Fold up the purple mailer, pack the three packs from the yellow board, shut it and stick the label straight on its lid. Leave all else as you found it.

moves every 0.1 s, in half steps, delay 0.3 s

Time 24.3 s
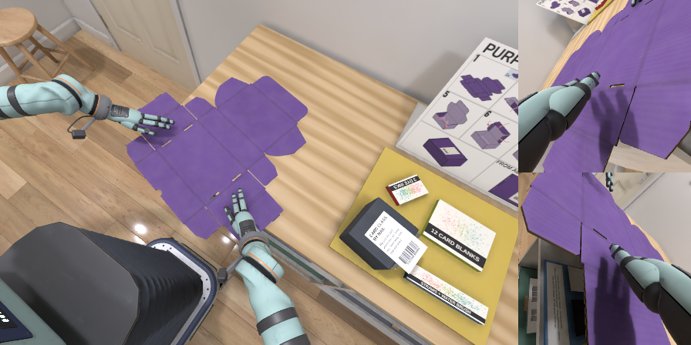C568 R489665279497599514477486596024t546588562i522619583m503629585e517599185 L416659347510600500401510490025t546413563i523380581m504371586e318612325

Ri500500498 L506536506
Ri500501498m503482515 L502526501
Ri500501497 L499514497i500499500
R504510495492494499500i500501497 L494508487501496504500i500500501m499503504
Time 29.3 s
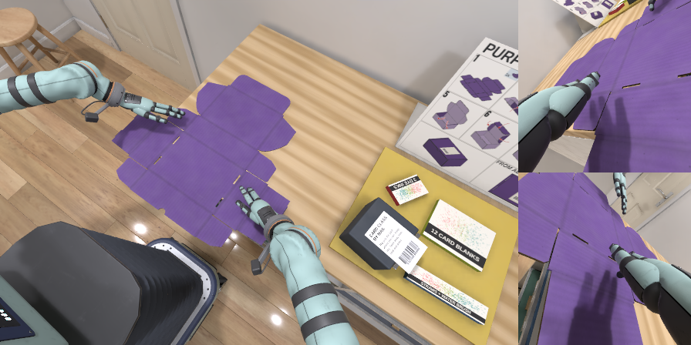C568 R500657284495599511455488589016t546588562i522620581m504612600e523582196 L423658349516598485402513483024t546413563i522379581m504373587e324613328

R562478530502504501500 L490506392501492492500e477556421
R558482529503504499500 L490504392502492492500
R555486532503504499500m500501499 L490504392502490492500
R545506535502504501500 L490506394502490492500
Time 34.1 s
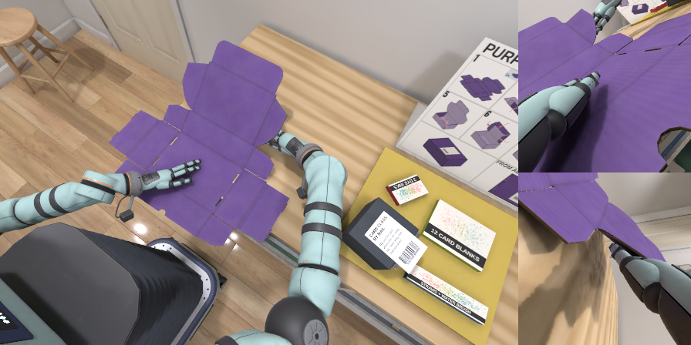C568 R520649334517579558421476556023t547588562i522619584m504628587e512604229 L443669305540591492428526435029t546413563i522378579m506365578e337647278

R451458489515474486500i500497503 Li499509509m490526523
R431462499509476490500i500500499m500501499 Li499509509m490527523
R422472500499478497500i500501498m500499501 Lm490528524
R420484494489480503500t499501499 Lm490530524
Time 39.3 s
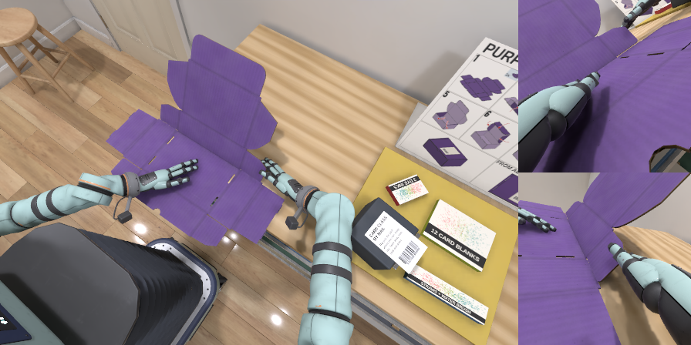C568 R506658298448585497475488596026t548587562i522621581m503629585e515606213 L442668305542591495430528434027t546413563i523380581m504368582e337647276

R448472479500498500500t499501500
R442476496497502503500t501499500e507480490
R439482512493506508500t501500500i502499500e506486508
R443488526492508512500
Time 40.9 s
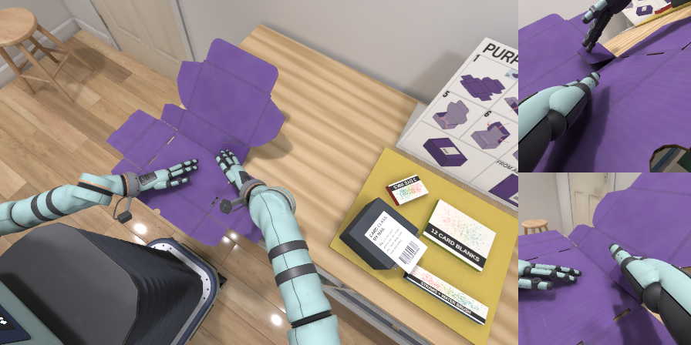C568 R475649302435576499498500600023t547587562i523619583m505628586e518601210 L442668305542591495430528434027t546413563i523380581m504368582e337647276

R550494468511482487500m499500500 L504522499
R559498466509486486500 L510520503
R558504468510490488500 L513514511
R536510467513490485500 L519496514m497533524
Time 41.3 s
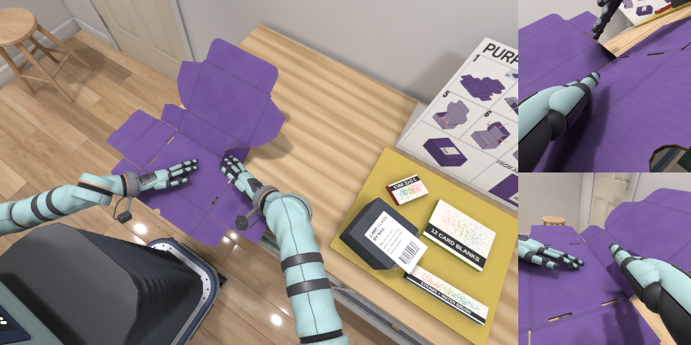C568 R483648295444583496481491598023t547587562i523619584m505629586e519600205 L442668305542591495430528434027t546413563i523380581m504368582e337647276

R511514466515490480500 L526478517m496532522
R499514462516490478500e501488458 L534460519m496529518e553496546
R498512461516488478500e499488458 L526446519486504510500m497524513e544488566
R496512461516488478500 L486446510478508510500m499513506e512484562
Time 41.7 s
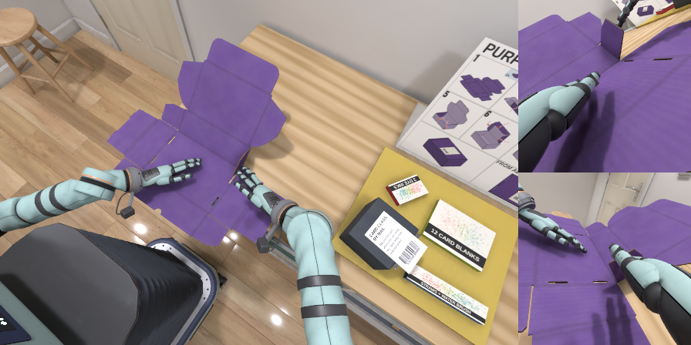C568 R492649288454589500471485595023t547587562i523619584m504629586e519599197 L445665308541591494430527434022t546413563i523380581m505378592e339647278

R494510460517488478500 L447450502471510512500m501490495e481486546
R492510458518490476500 L437456501467510512500m502477487
R492510458516490478500 L446462504467508512500m502476485
R491512457514490481500 L463472509470506516500m502484488
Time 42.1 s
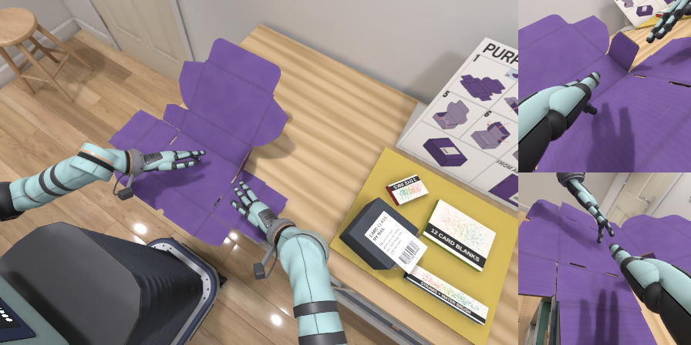C568 R493653280470595508460479589023t547587562i523619584m504629586e518597187 L446655311535592482426515434009t546413563i523380581m501403607e346645289

R483512455513490485500 L479480514471504520500m501491492
R464510447509494492500 L484480516471502520500m501492492
R448506439505496497500 L484480516471502520500
R441504435504496501500 L483480514471502520500
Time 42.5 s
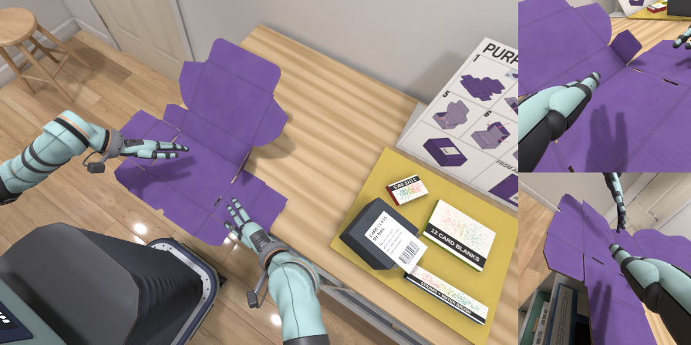C568 R492656270484597519450476583023t547587562i523619584m504629586e516596177 L436648311524588459423491437022t546413563i523380581m503377592e343642298

R439504434503496503500 L483482514473502519500m500499499
R436506436503496503500 L483484514473502519500
R437510442 L485488514472502521500e509466543
R433520453501496503500 L488506517476502524500
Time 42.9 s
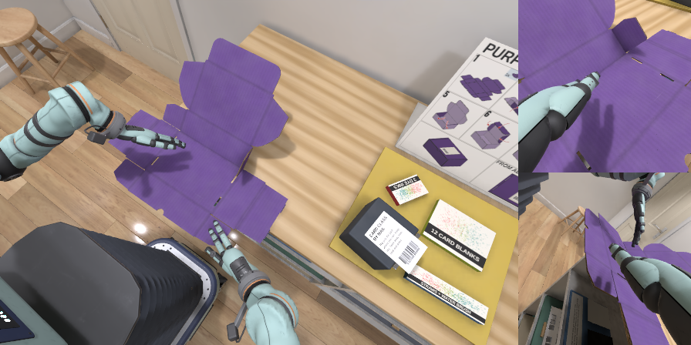C568 R481658257485596523447473580023t547587562i523619584m504629586e512592166 L433643314510579440425466443025t546413563i523380581m504371585e345635311

R431530467503494503500 L491524516480500523500
R431542484503498503500 L493526508489500513500
R435550498501502503500 L496522501
R446558512502506501500 L497520497
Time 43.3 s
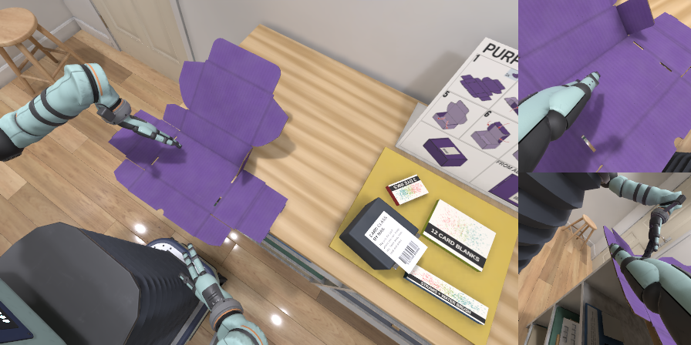C568 R467662245483595525445470578023t547587562i523619584m504629586e508590158 L429643318496567425432444453025t546413563i523380581m504371585e347628320

R459558523502508501500 L497524495
R478536516499506502500 L501522496m496500500
hold
Lm491502503
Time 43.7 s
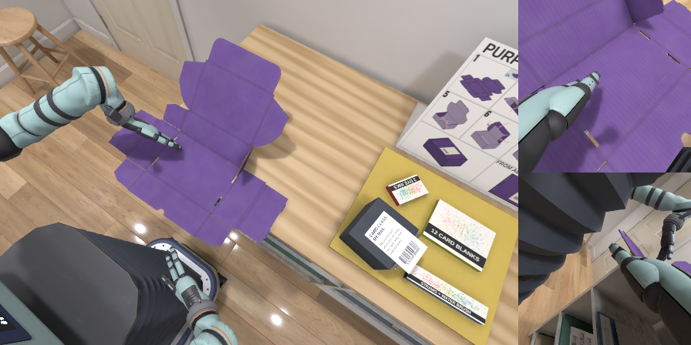C568 R453674246483595527448468579023t547587562i523619584m504629586e498607155 L428647318496566425434442453025t546413563i523380581m509370585e347628320

Lm489503505
Lm487504505
Lm486505507
R497496501 Lm485506508
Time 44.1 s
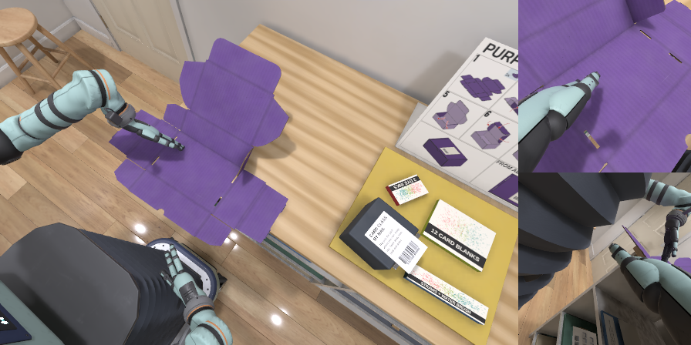C568 R452677248482595527449468580023t547587562i523619584m504629586e493613155 L429648318497567426433443452027t546413563i523380581m514368580e347629319

Lm484506508
R499496502 Lm483507508
Lm482508509
Lm481509509
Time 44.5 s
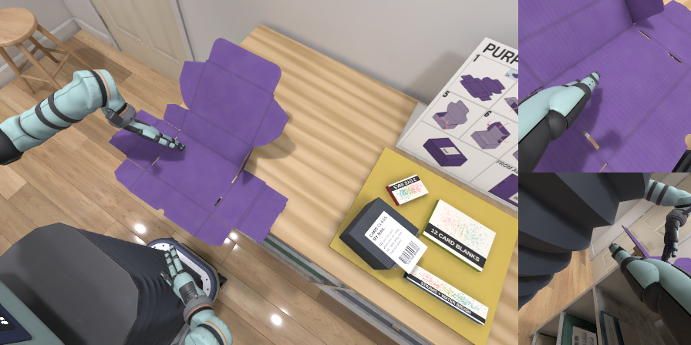C568 R452677248482595527449468580023t547587562i523619584m504629586e493613155 L429648318496567426433443452027t546413563i523380581m513367579e347629319

Lm481510511
R493500515500506500500 Lm480511511
R487504534499514497500 Lm480511511
R487504546499518497500 Lm479512511
R488500551498518499500 Lm479512512
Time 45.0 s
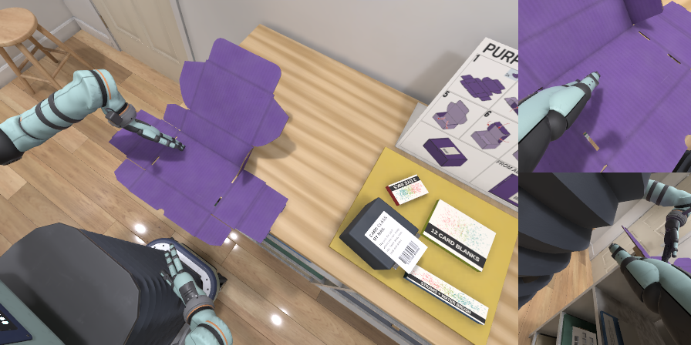C568 R452677248482595527449468580023t547587562i523619584m504629586e493613155 L429648318496567426432444453027t546413563i523380581m511367580e347629319

R492494550498514499500 Lm478512512
R497488547501510498500 Lm478513512
R500480540501508498500 Lm477516514
R500472527
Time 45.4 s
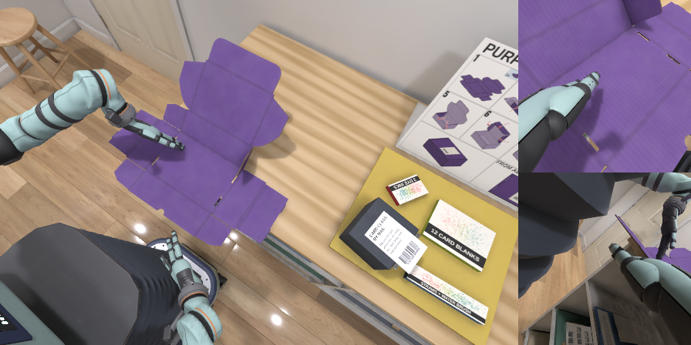C568 R449678257486595528459469586023t547587562i523619584m504629586e479626157 L429648318497567426432444453027t546413563i523380581m510368581e347629319

R498462514498502499500 Lm477517514
R498454506e491506501 Lm476518514
R501450504496502499500m498502498e497504503 Lm476519515
R502448507496500499500e509502511 Lm476519515
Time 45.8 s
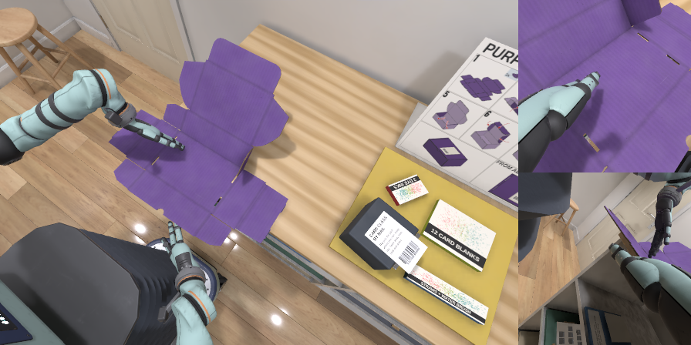C568 R450674265488595529464469588023t547587562i523619584m505628586e474632161 L429648318496567426431445453027t546413563i523380581m509368582e347629319

R506450514496500499500m498503497 Lm475520515
R512452521m498502497 Lm475521516
R516456528494500498500m497502497 Lm474522516
R519460533492500498500 Lm474523517
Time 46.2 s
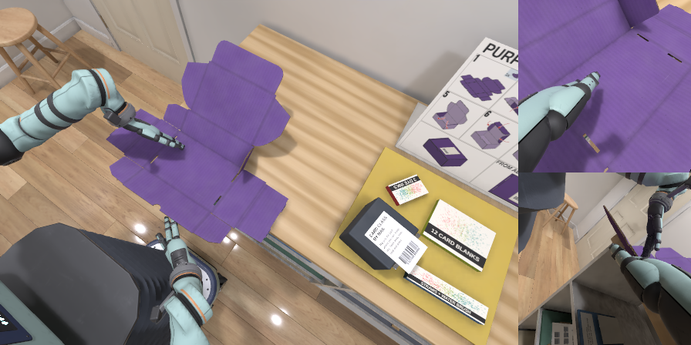C568 R450665266490596526464472589023t547587562i523619584m505627588e474633163 L430647318497568427431446452026t546413563i523380581m508368582e347629319

R520468536490500497500m497504495 Lm474523517
R523474539487500496500m495505494 Lm473524517
R525482541485500495500m494507492
R526488544485502493500m494508491
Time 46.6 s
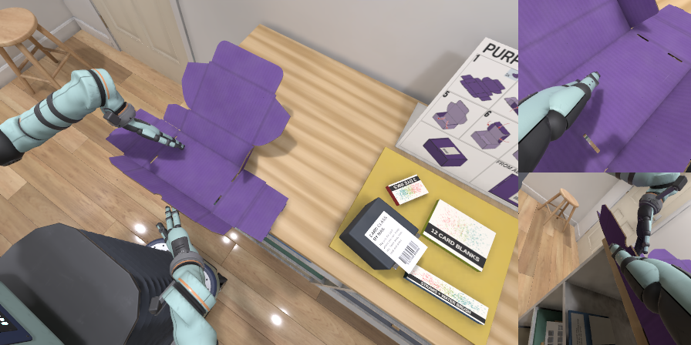C568 R454656271491597523463476590022t547588562i523619584m506625590e480634171 L430647318497568427431446452026t546413563i523380581m508369582e347629319

R527500542485502493500m493509490 Lm475525516
R525510541485502495500m493508491e520496561
R518510531487502496500m492505493e511500543 Lm476525516
Rm493503495 Lm476526517
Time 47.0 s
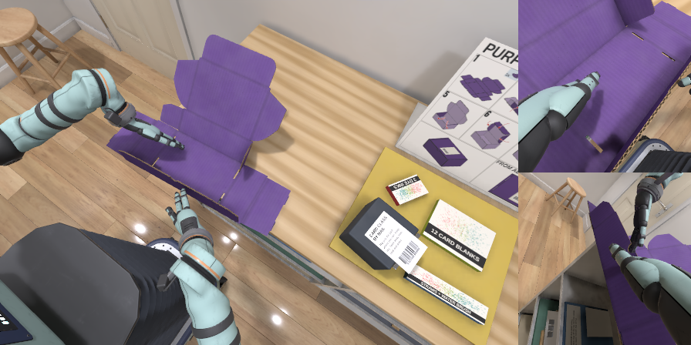C568 R459653279496599512462487592022t547588562i523619584m506625589e490633186 L430648319497568427431446452026t546413563i523380581m505369583e347629319

R491496482506502502500 Lm476527517
R472488449518500508500
R464496428524498510500m496501498
R462514421522498509500 Lm477526516
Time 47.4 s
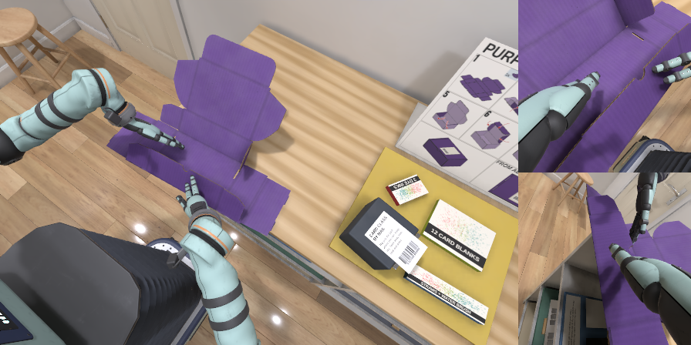C568 R463655284498600504462496592025t547588562i523619583m504633581e493633195 L430647319497568427431446452025t546413563i523380581m504370585e347629319

R473518441513498506500m498501498
R487508475506500502500m504499501e477496461 Lm477527516
Rm505499502e488502490
Rm505499501
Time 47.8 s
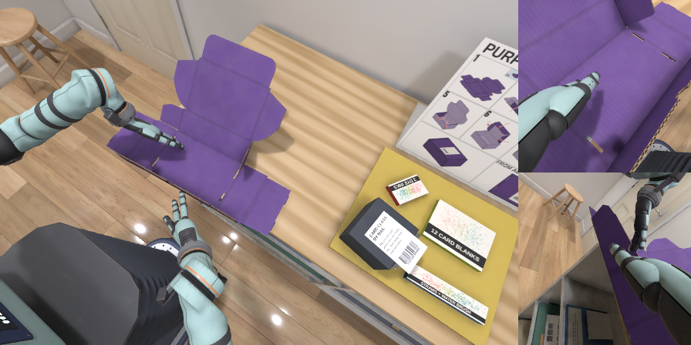C568 R456655271492598520462479590025t547588562i523619583m499632581e484633173 L430647319497569427431446452025t546413563i523380581m504371585e347629319

hold
Rm501500500 Lm478525514
Rm500499501
R496498501 Lm478524514
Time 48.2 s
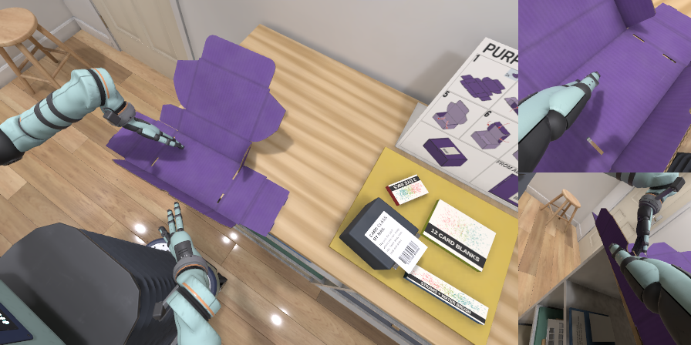C568 R455656268491597523462476589024t547588562i523619583m503630584e481632168 L430647319498569427430447452025t546413563i523380581m503372587e347629319

hold
R496498501
Lm479523513
hold
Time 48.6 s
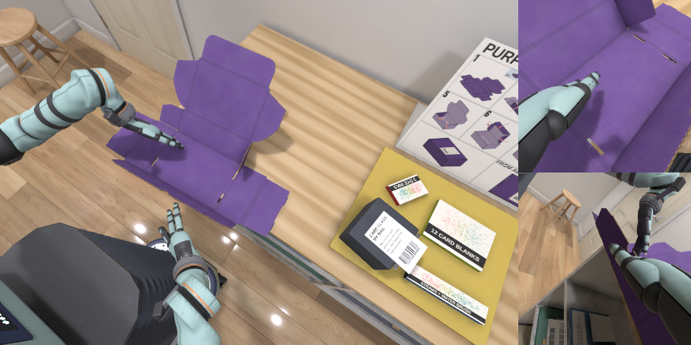C568 R455656268491597522462476589024t547588562i523619583m504629585e481632168 L430647319498569428430447452025t546413563i523380581m503372587e347629319

R507500498500498500500
R541506484500494500500
R573510469498490499500e558436462
R587512463499490502500e558426462 Lm479524514
R589512463500490500500e553424466
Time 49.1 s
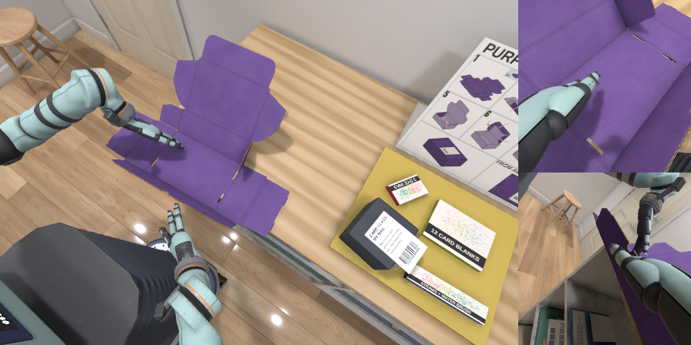C568 R456657267491597522461476589024t547588562i523619583m504629585e482632167 L430647319498569427430447452025t546413563i523380581m503372586e347629319

R589512463500488500500e541432475
R582506474500488500500 Lm480523514
R563490514500486500500
R542476553498480499500
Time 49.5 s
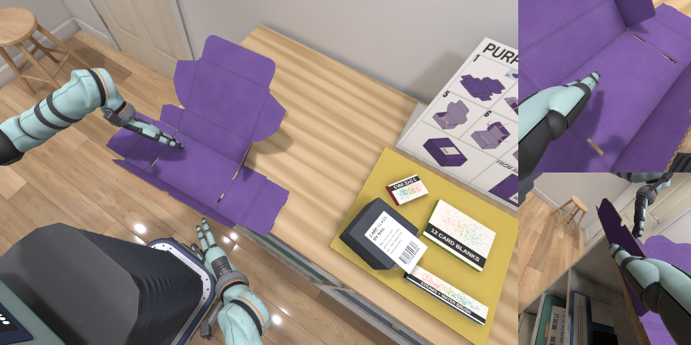C568 R476660258488597521454476585024t547588562i523619583m504629585e494616159 L430647319498569428431447452025t546413563i523380581m503372586e347629319

R522472570498476499500
R506472567497476503500 Lm480522514
R489476549489484509500
R476478530483492515500 Lm481522514
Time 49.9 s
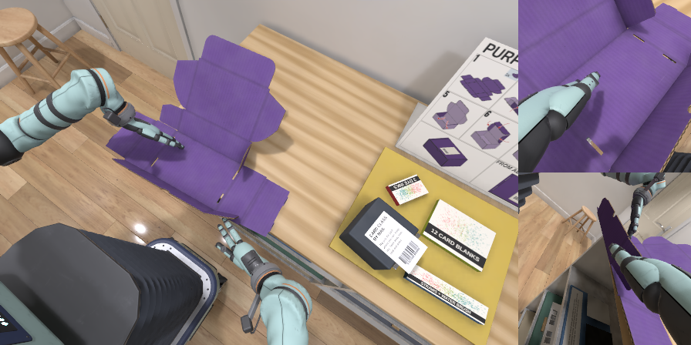C568 R489658263485597519443476578023t547587562i523619583m504628587e503610165 L430647319498569428431447452025t546413563i523380581m503372586e347629319

R468480515477498520500m500502497 Lm481521513
R464482507474502523500m500503497 Lm481520513
R463484503472502523500
R463486499472502521500m500503497
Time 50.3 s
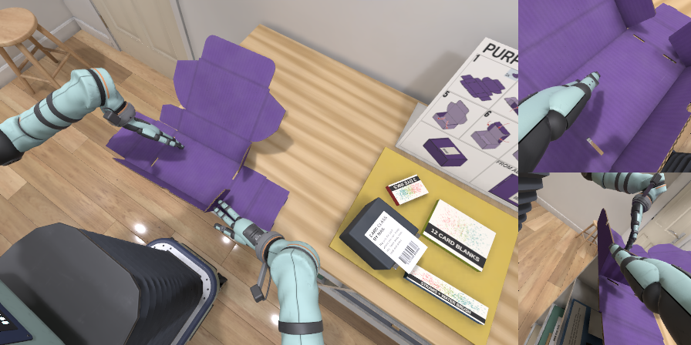C568 R486653272475596508437477574023t547587562i523619583m503627587e510610180 L430647319498569428431447452024t546413563i523380581m503372587e347629319

R461490496471502520500i500502498m500499501 Lm481519513
R461492496471500518500i500502497
R467492498470494514500i501502497
R473494500469490511500 Lm481519513
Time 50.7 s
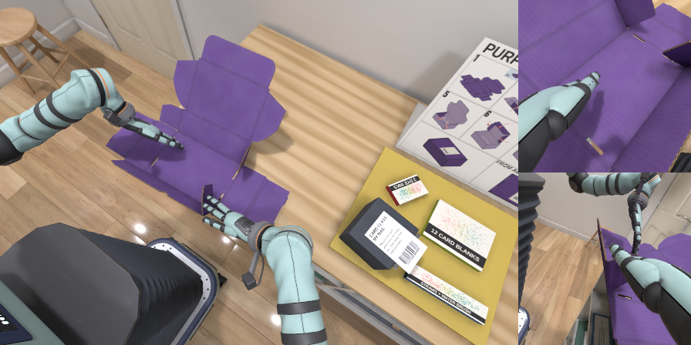C568 R478650271459590488441484579024t547588562i522619583m503630584e513608187 L430647319498569428431447452025t546413563i523380581m503372587e347629319

R479498502470486507500i501501497 Lm481518513
R482500503470482503500i501502496
R483504501468482500500i501502496 Lm481517512
R485506500475486500500i501502495 Lm482518512
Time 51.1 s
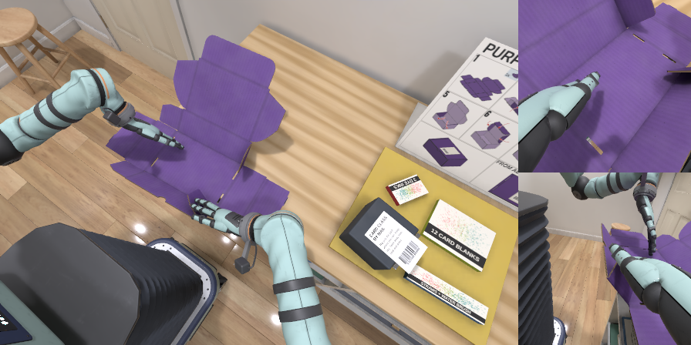C568 R471649270451580466439496579024t547588562i522619583m503629586e515606195 L430647319497569427431446452025t546413563i523380581m503372587e347629319

R496500501498500499500i501500498
R506494500521512498500i500501499 Lm482517511
R513492498530516497500m500499501
R516494497531516495500i500500501
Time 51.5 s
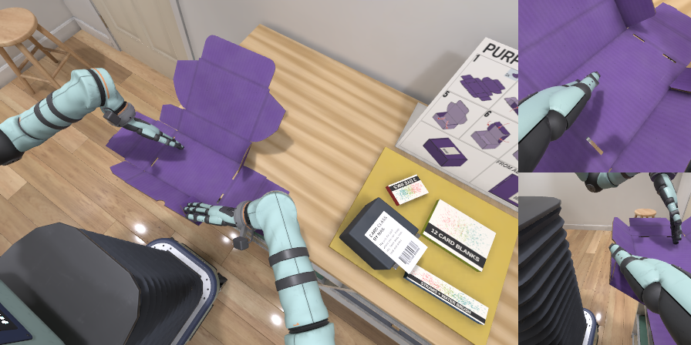C568 R468650270455572447431509571025t547588562i523620581m503629585e516605207 L430647319497569427431446452025t546413563i523380581m503372587e347629319

R515498499530514493500 Lm482517511
R519500500528512490500i500500499 Lm482517510
R525502502530506486500i499500500
R529504503529500482500
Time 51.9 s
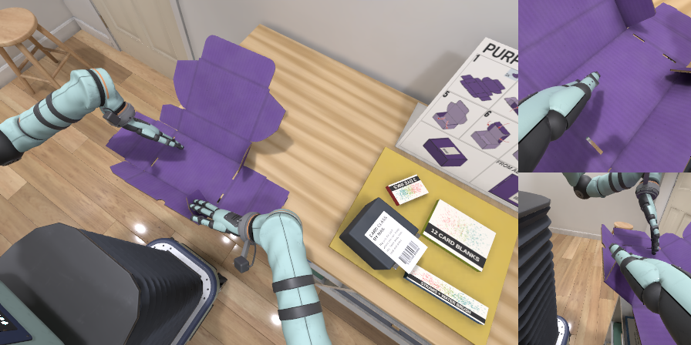C568 R471649270452582470440494579025t547588562i523621581m503629585e516606196 L429647318498569427431446452025t546413563i523380581m503372587e347629319

R532506500528498479500
R533508496528498479500i500499500 Lm482516511
R534508492528498479500
R536502493523496480500
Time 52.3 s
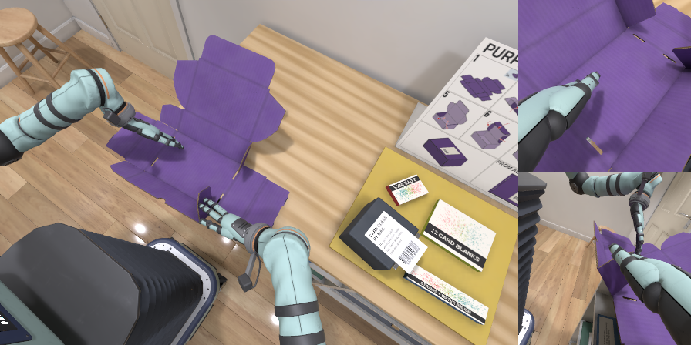C568 R478650270461592491441483579024t547588562i522621581m503629586e514607187 L430647319498569427431446452025t546413563i523380581m503372586e347629319

R544482514511488487500 Lm483516511
R548460540500480494500i500500501
R536454560492476498500
R517460571490476499500i501500500
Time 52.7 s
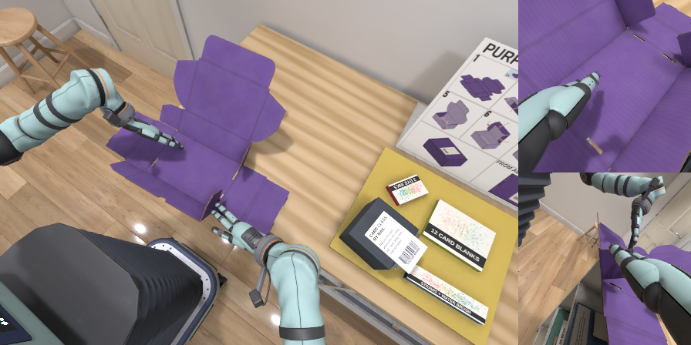C568 R487651269475597508436477573024t547587562i522620581m503629586e511607179 L429647318497569427431446452025t546413563i523380581m503371585e347629319

R498470579489478501500 Lm483516512
R482480584488478498500i500500499
R471492585489476496500
R466506586491474495500 Lm483517512
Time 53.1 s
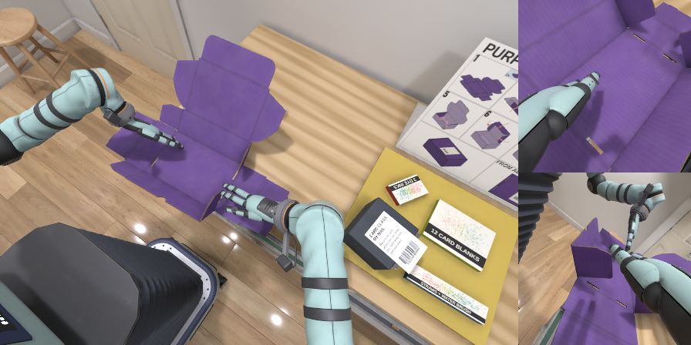C568 R494643283476597499423482561024t547587562i522620582m503629586e517604197 L430647319497569427431446452025t546413563i523380581m503372586e347629319

R464520581494474492500i500500501 Lm483516512
R463534576495474490500
R465548571497472489500i500500501
R469548559498476487500 Lm483515511
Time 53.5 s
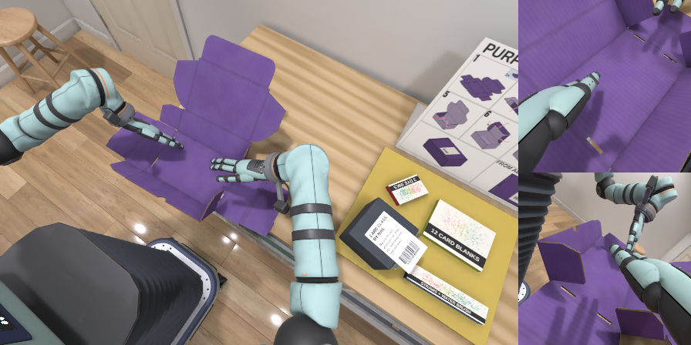C568 R488643301479597486412488546024t547587562i522620581m503629586e514602224 L429647319498569427431446451025t546413563i523380581m503372586e347629319

R481530534499486491500
Ri500500499
Lm482515510
R501498498
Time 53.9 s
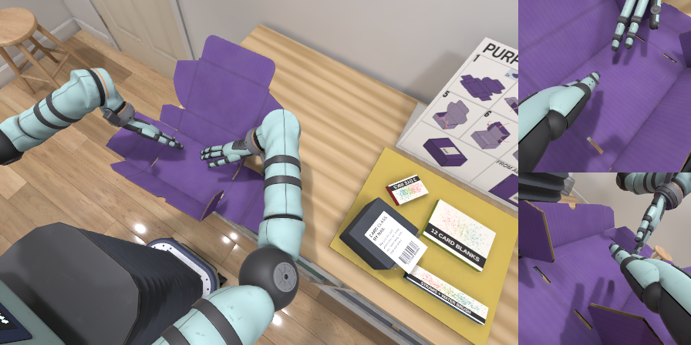C568 R481653315490597480404496529024t547588562i522620582m503629586e502602247 L429647319498569427431446452025t546413563i523380581m504372587e347629319

R498504499 Lm482515510
R497520501500502500500
R496534499500504500500
R491528495502508501500i500500501 Lm481515510
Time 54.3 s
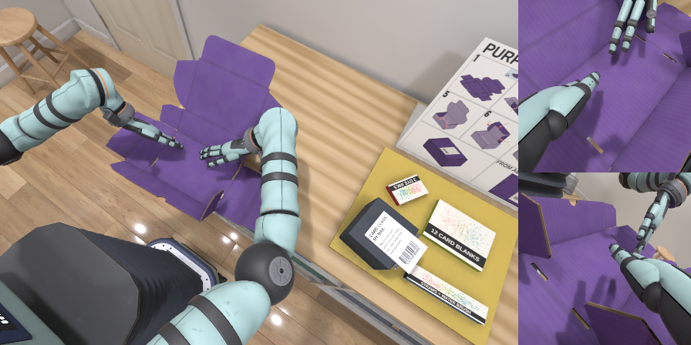C568 R481653315491598480404497528024t547588562i522620581m503629586e500602249 L429647319498569427431446451025t546413563i523380581m504372586e347629319

R485516493503512499500
R482512490503516499500
R480512490502520501500
R478514489501520503500 Lm481515510
